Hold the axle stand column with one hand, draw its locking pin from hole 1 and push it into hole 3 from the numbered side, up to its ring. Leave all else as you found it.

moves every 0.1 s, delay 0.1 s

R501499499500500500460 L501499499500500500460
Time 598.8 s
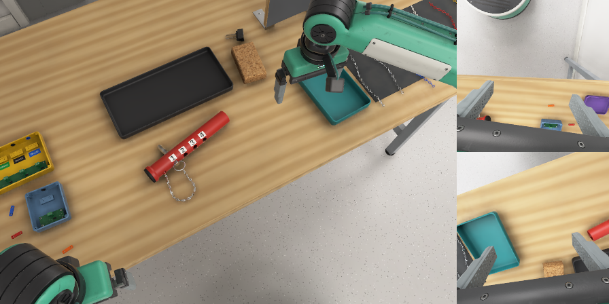C566 R539671360499600500406499465110e625628324 L446660256500600501407500464110e404621175

R499500499499502500460 L503500502499496500460
R495501499498504500460 L507503506498488499460
R491503499497506499470 L511506512497480498500
R488505499497509499500 L513508516496474497500
R484506498496511499500 L516510519495467496500e503488526
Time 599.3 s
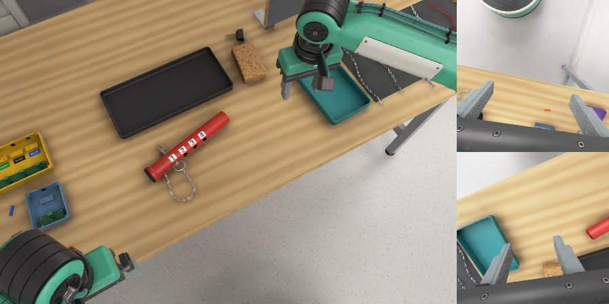C566 R536672360500600497404499471059e622629324 L448662260502600497416500446099e405619179

R481507498494513499500 L520512523495461495460e504488529
R479507497493514500500 L521513526495458494469e504491528
R478508497493515500500 L522515528496456492500e504495525
R478509498494515500500 L522514529498456491500e503498520
R478508497494515501500 L521514529500456492500e502500516
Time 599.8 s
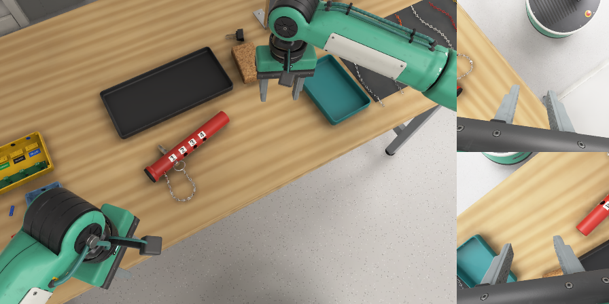C566 R525676359499599485400499496059e609632324 L458670274517598495474500403039e407614192

R479509497494514502500 L519514529501456492500e502501514
R479510498494514502500 L519515530502456492500e501503512
R479510498494515502500 L518514532504456492500e502501512
R479510498494515502500 L517515533506456492500e503498512
R479511498494514502500 L515515532507457493500e504495513
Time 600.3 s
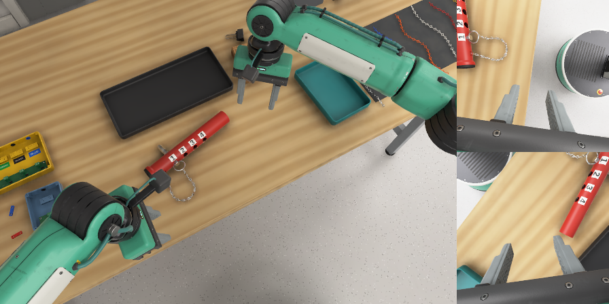C566 R513681358491596475403497523059e597636323 L467678290528595517552500414039e408614200

R479511498494514503500 L514515531507457494500e507492519
R480512498495514504500 L512514531508457496500
R482512499495514504500 L511514530508459497500e509499530
R482512498495514504500 L510515529509460498500e506519535
R482513499495514504500 L507517529509459500500e506533542
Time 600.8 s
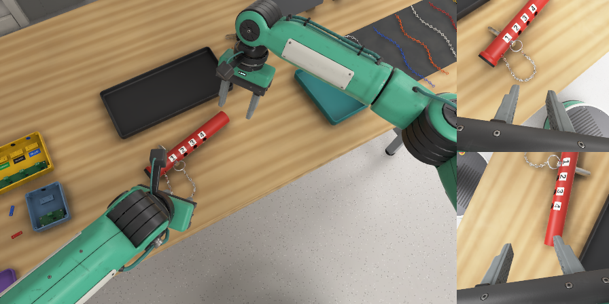C566 R502688358479592468412496547059e589642321 L473686307511589545597501475039e412611211

R482513499496514504500 L505516529509458501500
R483514499496514504500 L504516528509458502500
R486514499496513504500 L504515525508462503500
R488512499497511504500 L502513521507467504500e529509547
R490510499497509504500 L500510516506473504500e528506539
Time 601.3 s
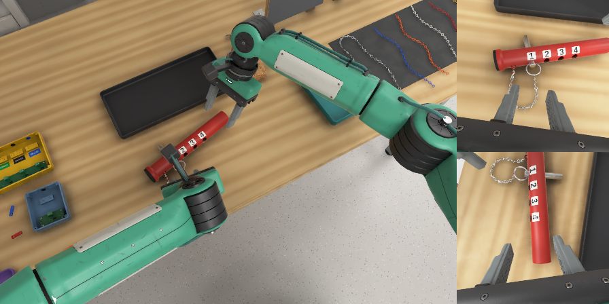C566 R492696358465588468427496568059e586648320 L475696321473581552589501545039e420622235

R494506499498506503500 L500507510504480503500e521507528
R497504499499504502500 L500504506502487502500
L500501502501493501500
hold
L501499499
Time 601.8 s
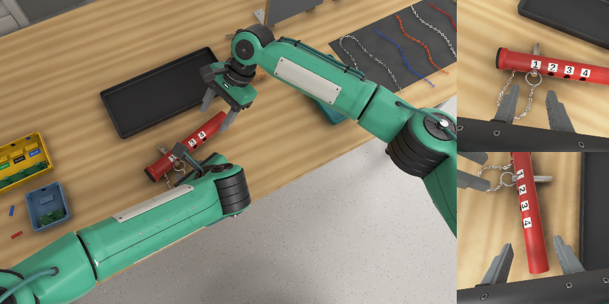C566 R489699358459586468433495574059e587652319 L474699326457577546574501568039e429624247

hold
R501499499
hold
L502498499
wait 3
R501507500 L496503503500500501500
